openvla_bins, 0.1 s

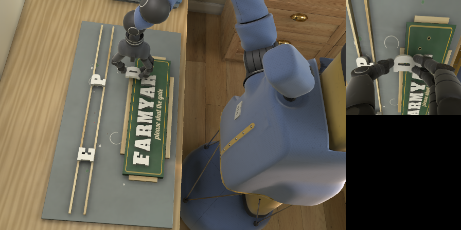R -149 -167 1415, -12 46 88, 99 11 8, 44, tips 0 -34 177, 15 33 178, -15 32 178. Base. Camera 1268, 13 -46 -88

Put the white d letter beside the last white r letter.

140 122 135 128 128 128 50 128 128 128 128 128 128 128 128 128 128 128 128
